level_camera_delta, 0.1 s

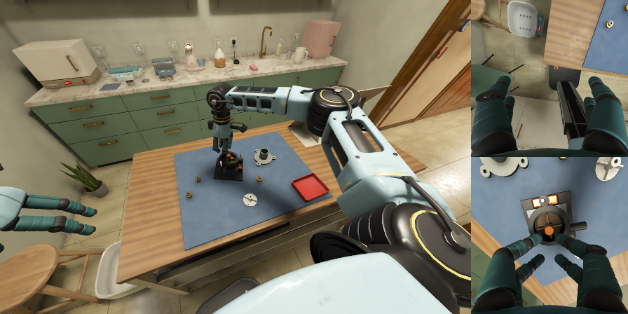R -47 446 470, 0 100 0, -23 0 -97, 17, tips 19 -18 130, 19 16 129, -19 16 129, -19 -16 129. L -329 289 82, 0 100 0, 88 0 47, 112, tips 19 66 131, 19 -66 131, -19 -66 131, -19 66 131. Base. Head -28 47. Camera 585, 0 73 69, 100 0 0

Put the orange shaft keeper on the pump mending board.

R500500500500500500508t500496501i500505502m500505502r500494502 L500500500 B500500500 E501500
